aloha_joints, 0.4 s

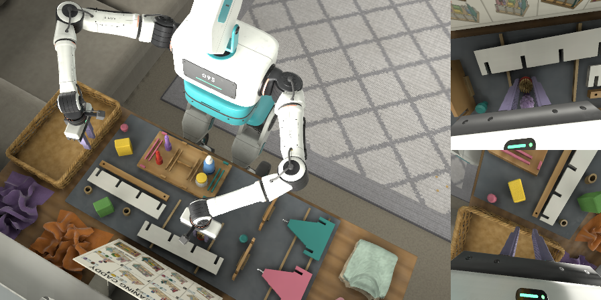R joints 121 56 -125 101 -75 79 112, 460 -319 128, 0 0 -100, 96 29 0, 34. L joints 94 32 -109 80 -83 74 -132, 537 195 28, 0 0 -100, 4 -100 0, 32. Torso joints 286. Base. Camera 904 443 1583, -40 -20 -89, -49 87 3
[1.646, 0.561, -1.899, 1.391, -1.451, 1.300, -2.304, 0.25, 2.116, 0.970, -2.180, 1.764, -1.305, 1.379, 1.950, 0.27, 0.286, 0.000, 0.000, 0.000]

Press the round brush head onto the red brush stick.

[1.722, 0.566, -1.861, 1.444, -1.413, 1.382, -2.262, 0.16, 2.116, 0.970, -2.180, 1.764, -1.305, 1.379, 1.949, 0.27, 0.286, 0.000, 0.000, 0.000]
